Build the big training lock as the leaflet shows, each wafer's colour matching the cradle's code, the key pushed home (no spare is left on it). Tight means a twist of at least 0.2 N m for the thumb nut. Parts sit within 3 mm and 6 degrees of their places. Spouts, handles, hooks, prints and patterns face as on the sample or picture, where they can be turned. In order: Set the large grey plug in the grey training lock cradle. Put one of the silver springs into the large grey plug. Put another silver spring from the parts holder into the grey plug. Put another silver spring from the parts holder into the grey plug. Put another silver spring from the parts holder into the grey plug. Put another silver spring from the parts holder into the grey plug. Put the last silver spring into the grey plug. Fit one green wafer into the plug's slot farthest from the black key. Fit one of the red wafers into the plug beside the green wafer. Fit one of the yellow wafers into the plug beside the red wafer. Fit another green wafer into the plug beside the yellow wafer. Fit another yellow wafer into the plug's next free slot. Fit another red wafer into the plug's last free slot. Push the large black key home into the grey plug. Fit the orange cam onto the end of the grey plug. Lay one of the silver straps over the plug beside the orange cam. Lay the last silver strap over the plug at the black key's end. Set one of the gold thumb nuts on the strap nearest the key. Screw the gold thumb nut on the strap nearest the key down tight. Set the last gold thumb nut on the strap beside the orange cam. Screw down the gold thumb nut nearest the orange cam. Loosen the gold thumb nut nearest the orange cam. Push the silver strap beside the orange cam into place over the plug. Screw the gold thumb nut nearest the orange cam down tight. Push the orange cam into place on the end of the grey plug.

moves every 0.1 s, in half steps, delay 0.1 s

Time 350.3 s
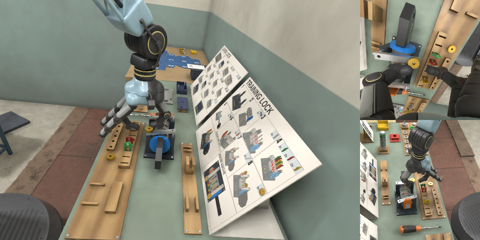C533 R484602386500600500404500472032t500469659i530624657m500524660r470623658e420453330

R508502455t500505498
R519504476t500508497
R531504504t500508497
R538500516t500504499
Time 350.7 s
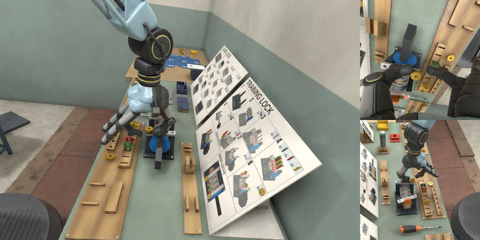C533 R488603380500600500404500473028t500474657i530624657m500525660r470623658e421456327

R525500521t500500501
R501500527e509504509
R491500539m500498500
R497500549t500499500m500495499
